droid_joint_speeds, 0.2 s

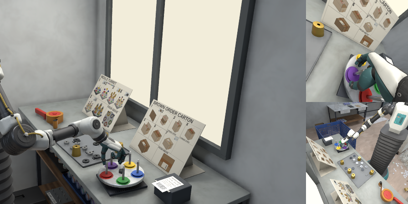R joints -7 38 94 13 -58 45, 409 -498 75, -1 0 -100, 83 -56 -1, 57, tips 15 11 125, 23 83 126, 7 83 126, -10 41 65, -22 39 59. Torso joints 437. Base. Camera -618 -1399 827, 79 53 -31, 58 -81 7

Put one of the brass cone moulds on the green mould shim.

[-0.11, 0.36, 0.44, 0.23, -0.32, 0.26, 0.41, 0.000, 0.000, 0.000, 0.000, 0.000, 0.000, 0.000, 0.000, 0.000, 0.000, 0.000, 0.000, 0.000, 0.000, 0.000, 0.000, 0.000, 0.000, 0.00]
